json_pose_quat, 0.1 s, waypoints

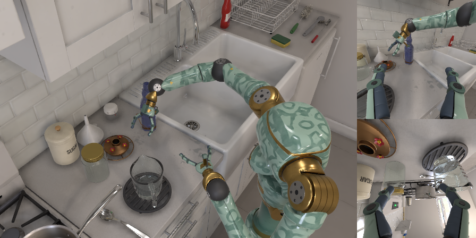R 432 -334 159, 44 53 -73, -75 66 2, 68, tips 0 -39 96, 0 39 96. L 261 -143 224, 21 -98 -7, -98 -21 0, 83, tips 0 50 96, 0 -49 97. Camera 439 616 1128, -11 -71 -70, -99 15 1
{"right": {"position": [0.432, -0.334, 0.159], "rotation": [0.330, -0.382, 0.848, 0.162], "gripper": 0.068, "thumb": [0.000, -0.039, 0.096], "index": [0.000, 0.039, 0.096]}, "left": {"position": [0.261, -0.143, 0.224], "rotation": [0.430, 0.568, -0.459, 0.530], "gripper": 0.083, "thumb": [0.000, 0.050, 0.096], "index": [0.000, -0.049, 0.097]}}

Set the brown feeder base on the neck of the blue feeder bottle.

{"right": {"position": [0.433, -0.343, 0.148], "rotation": [0.363, -0.312, 0.866, 0.141], "thumb": [0.000, -0.040, 0.096]}}
